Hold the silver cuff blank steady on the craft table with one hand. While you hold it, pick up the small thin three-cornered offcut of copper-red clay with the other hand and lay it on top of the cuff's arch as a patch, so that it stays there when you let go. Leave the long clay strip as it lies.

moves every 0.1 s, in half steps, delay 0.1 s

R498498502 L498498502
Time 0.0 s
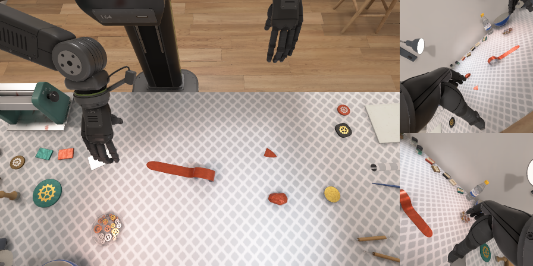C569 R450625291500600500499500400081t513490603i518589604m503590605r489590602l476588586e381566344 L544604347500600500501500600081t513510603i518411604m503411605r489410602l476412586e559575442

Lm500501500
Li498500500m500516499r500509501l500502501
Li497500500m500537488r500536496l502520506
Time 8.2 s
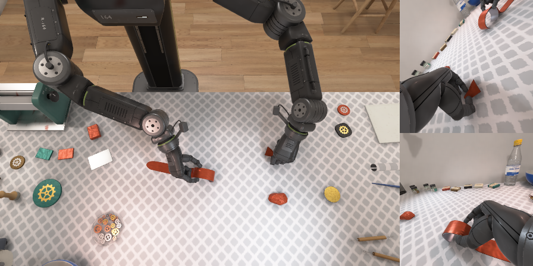C569 R499667278573567485479500402018t513517604i513560605m505536557r492534551l482533547e405623340 L563679294500600500542500591002t514473591i516453592m506464562r492466556l482468550e564621386

Lt500496500i500505500
Lt500496500
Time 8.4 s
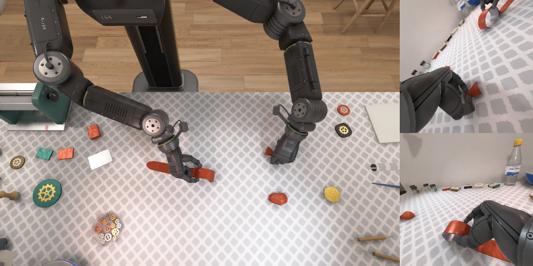C569 R499667278573567485479500402018t513517604i513560605m505536557r492534551l482533547e405623340 L563679294500600500542500591000t514471591i516455592m506464562r492466556l482468550e564621386

Lt500496500i500504500
Lt501495500i501504499
Lt501498500i501505499
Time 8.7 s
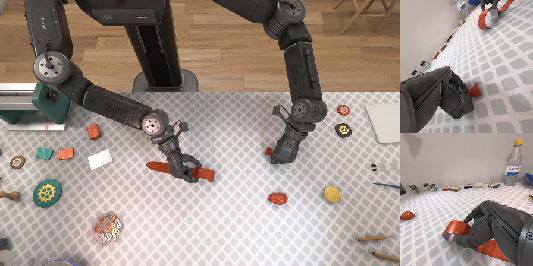C569 R499667278573567485479500402018t513517604i513560605m505536557r492534551l482533547e405623340 L563679294500600500542500591000t514470591i516456592m506464562r492466556l482468550e564621386

Lt501497498i501503498
Lt501494497i501506497m500500498r500500498l501499498
L498502502t501492496i501507496m500500497
L498498502i501507496r500500497l501500498
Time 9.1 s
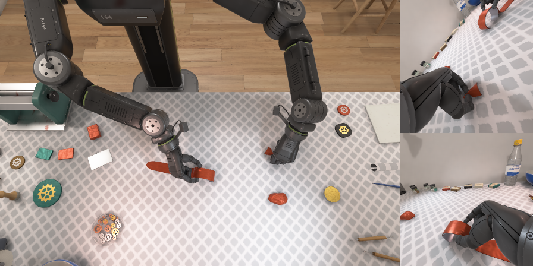C569 R499667278573567485479500402018t513517604i513560605m505536557r492534551l482533547e405623340 L563679294500600500542500591000t514470591i517457592m506464562r492466555l482467550e564621386

L498490502m500500497l500500498
L498478502r500500498l500500498
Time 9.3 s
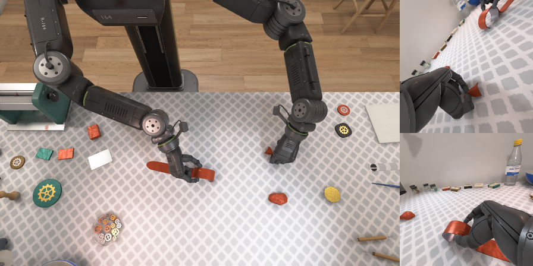C569 R499667278573567485479500402018t513517604i513560605m505536557r492534551l482533547e405623340 L563679294500600500542500591000t515469591i517457592m506464559r492466553l483467548e564621386

L498464502m500500497r500500498l500500498
L498452502r500500498l500500498
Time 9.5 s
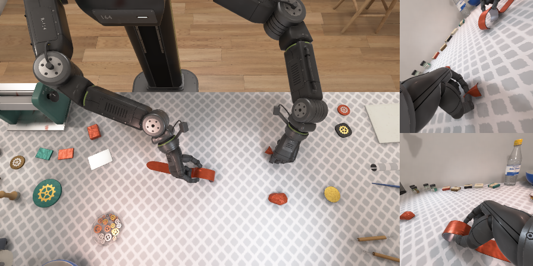C569 R499667278573567485479500402018t513517604i513560605m505536557r492534551l482533547e405623340 L563678294500600500542500591000t515469591i518457592m506464558r492466552l482467547e564620387

L498444502m500500497r500500498
L498450502r500500498l500499498
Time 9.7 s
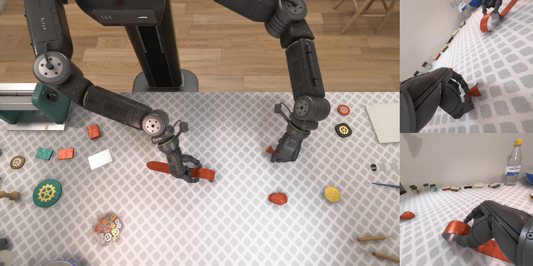C569 R499667278573567485479500402018t513517604i513560605m505536557r492534551l482533547e405623340 L564674294500600500542500591000t515469591i518457592m506464556r492466551l482467545e565619387

L498466502m500500498r500499498
Lm500499498
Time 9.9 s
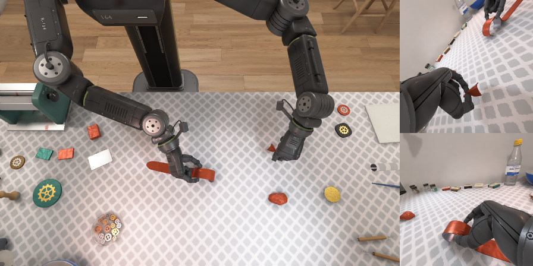C569 R499667278573567485479500402018t513517604i513560605m505536557r492534551l482533547e405623340 L563670294500600500542500591000t515469591i518457592m506464555r492466550l482466545e565618387

Lr500499499l500499499
Lr500499499
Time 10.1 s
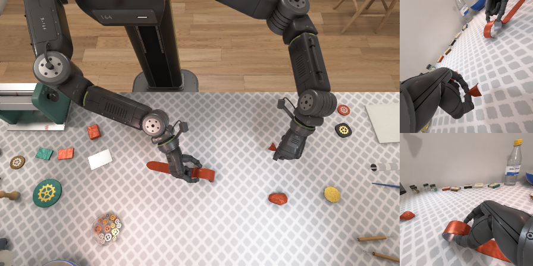C569 R499667278573567485479500402018t513517604i513560605m505536557r492534551l482533547e405623340 L563669294500600500542500591000t515469591i518457592m506463553r492466548l482466544e565617388

Ll500499499
L496496502
L484492497500498502500r500499499
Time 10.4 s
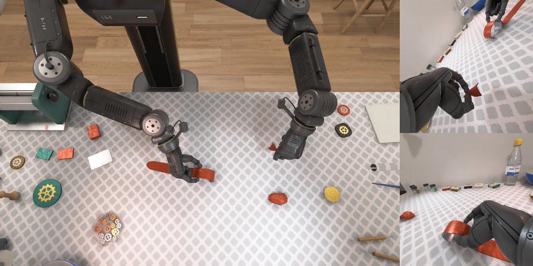C569 R499667278573567485479500402018t513517604i513560605m505536557r492534551l482533547e405623340 L563668294500600500542500591000t515469591i518457592m506463553r492465548l482465543e565617388

L467484490500496502500
L440474476502490504500
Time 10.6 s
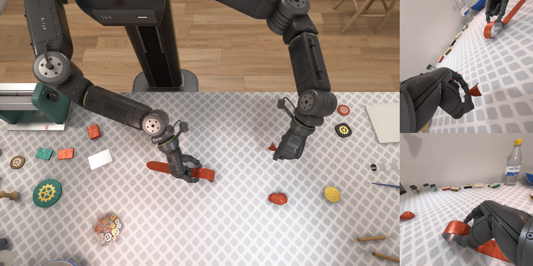C569 R499667278573567485479500402018t513517604i513560605m505536557r492534551l482533547e405623340 L562668294499600500542500591000t515469591i518457592m506463553r492464547l482465543e565617387

L416466466502486506500e490500471
L399462457501482508500
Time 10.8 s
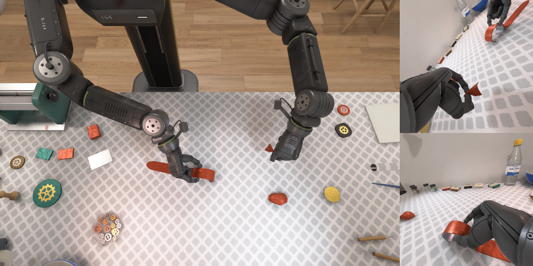C569 R499667278573567485479500402018t513517604i513560605m505536557r492534551l482533547e405623340 L557666292498600501539500592000t515469591i518457592m506463553r492464547l482465543e565617385

L389462452501480510500
L385464450501480510500
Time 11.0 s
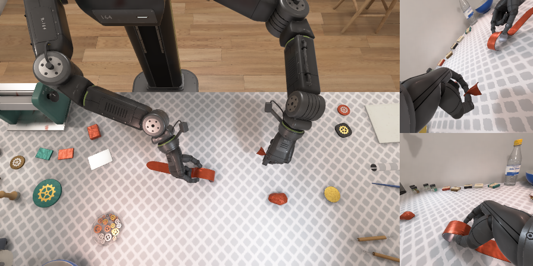C569 R499667278573567485479500402018t513517604i513560605m505536557r492534551l482533547e405623340 L548663288496600501534500594000t515469591i518457592m506463553r492464547l482465543e563618382

L381470449503480510500
L379478451503480510500
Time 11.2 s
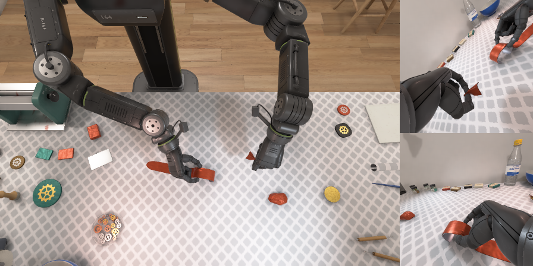C569 R499667278573567485479500402018t513517604i513560605m505536557r492534551l482533547e405623340 L539660284493600502528500596000t515469591i518457592m506463553r492464547l482465543e561619377

L377488455501480510500
L380506465501484508500
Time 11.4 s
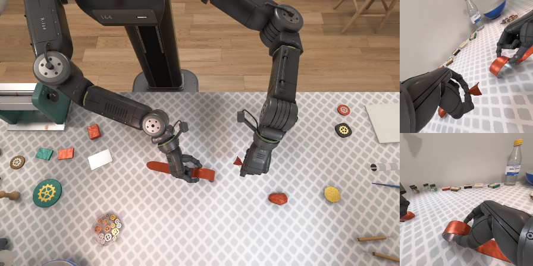C569 R499667278573567485479500402018t513517604i513560605m505536557r492534551l482533547e405623340 L528658279490599503523500597000t515469591i518457592m506463553r492464547l482465543e557621371

L387524476500488506500
L413536490
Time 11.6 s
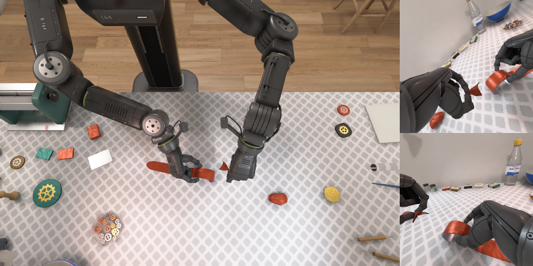C569 R499667278573567485479500402018t513517604i513560605m505536557r492534551l482533547e405623340 L518659276487599503518500598000t515469591i518457592m506463553r492464547l482465543e553623367

L440542498
L468538504e489514491
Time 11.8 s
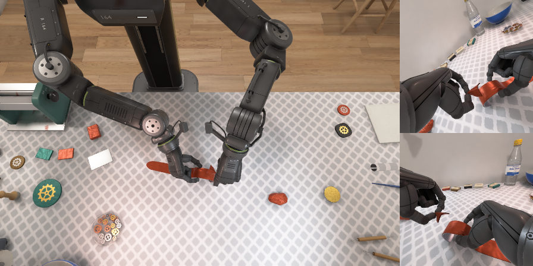C569 R499667278573567485479500402018t513517604i513560605m505536557r492534551l482533547e405623340 L511662275486599502516500599000t514469591i518457592m506463553r492464547l482465543e551626366

L482530505
L490518503
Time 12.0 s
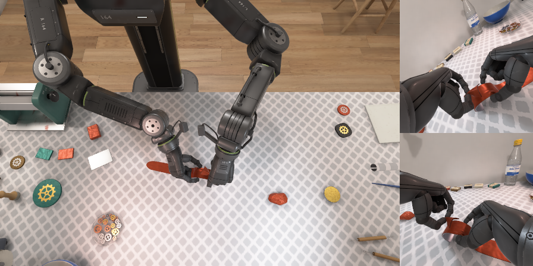C569 R499667278573567485479500402018t513517604i513560605m505536557r492534551l482533547e405623340 L508666275486599502516500599000t514469591i518457592m506463553r492464547l482465543e551626365

hold
hold
